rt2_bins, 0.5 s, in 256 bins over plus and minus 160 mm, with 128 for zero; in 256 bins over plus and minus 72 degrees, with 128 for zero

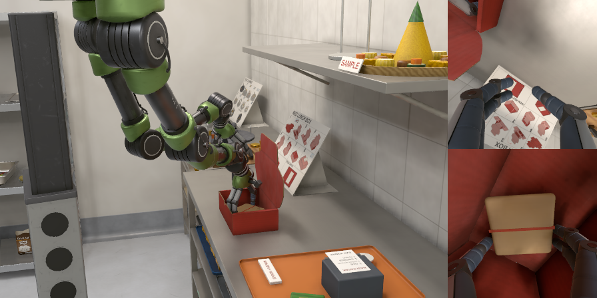R 534 221 881, -1 0 -100, -89 -46 1, 98, tips 0 -58 145, 12 57 146, -12 56 146. L 615 420 1030, 52 -11 -84, -27 92 -29, 30, tips 0 24 145, 12 -23 147, -12 -23 146. Base. Camera -153 -1305 1571, 36 89 -27, 92 -38 -3

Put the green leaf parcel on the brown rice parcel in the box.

0 128 128 171 128 128 128 56 128 128 128 128 128 128 128 128 128 128 128 128 128 128 128 195 128 128 128 128 128 128 128 128 128 128 128 128
